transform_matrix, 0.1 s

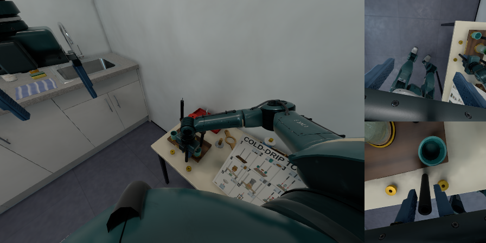R 420 -155 93, 0 0 -100, -86 -52 0, 32. L 389 152 514, 0 0 -100, 33 -94 0, 110. Base. Head -18 45. Camera 106 -26 665, 67 -22 -71, -32 -95 0
right matrix: 0.518 -0.856 0.000 0.420 -0.856 -0.518 0.002 -0.155 -0.002 -0.001 -1.000 0.093; gripper: 0.032
left matrix: 0.943 0.334 0.003 0.389 0.334 -0.943 -0.003 0.152 0.002 0.004 -1.000 0.514; gripper: 0.110
base: 0.000 0.000 0.000
head: -0.321 0.784

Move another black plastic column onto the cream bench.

right matrix: 0.518 -0.856 0.001 0.420 -0.856 -0.518 0.003 -0.155 -0.002 -0.002 -1.000 0.105; gripper: 0.040
head: -0.322 0.783
